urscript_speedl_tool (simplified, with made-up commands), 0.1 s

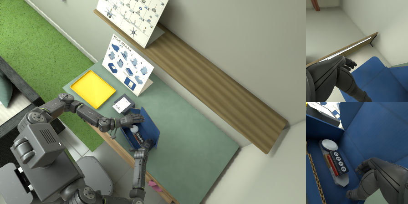R 131 1449 344, 5 99 9, 49 -10 87, 52, tips 12 7 104, 18 71 105, 3 71 105, -10 72 102, -23 74 92. L 56 1221 424, 73 67 12, -64 74 -23, 81, tips 12 10 103, 17 -89 104, 4 -90 105, -10 -90 103, -23 -88 86. Base. Camera 1505, 11 90 42, 99 -12 0

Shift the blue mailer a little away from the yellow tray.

right: speedl(in_tool([0.012, 0.008, -0.045, 0.00, 0.00, 0.00]), a=5)
right: rq_move(87)
right: set_thumb([0.000, 0.000, 0.000])
right: set_index([0.000, 0.000, 0.000])
right: set_middle([0.000, 0.000, 0.000])
right: set_ring([0.000, 0.000, 0.000])
right: set_little([0.000, 0.000, 0.000])
left: speedl(in_tool([0.000, 0.000, 0.000, 0.00, 0.00, 0.00]), a=5)
left: rq_move(0)
left: set_thumb([0.000, 0.000, 0.000])
left: set_index([0.000, 0.000, 0.000])
left: set_middle([0.000, 0.000, 0.000])
left: set_ring([0.000, 0.000, 0.000])
left: set_little([0.000, 0.000, 0.000])
set_base([0.000, 0.000, 0.00])
